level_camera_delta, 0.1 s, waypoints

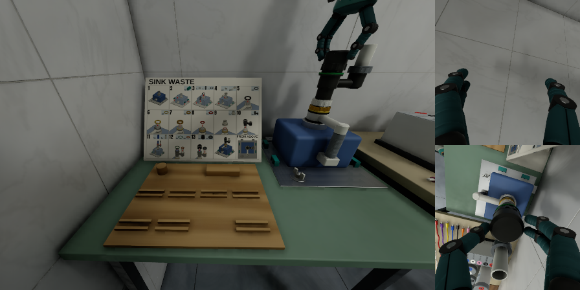R 332 -30 473, 0 100 0, -30 0 95, 58, tips 0 -38 145, 12 37 146, -12 36 146. L -145 -614 117, -77 10 63, 20 97 10, 126, tips 0 75 145, 12 -74 147, -12 -74 147. Base. Head -27 29. Camera 288, 0 48 88, 100 0 0

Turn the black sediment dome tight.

R500500499500396500501t500500500i500501500m500500500 L500500500 B500500500 E503499
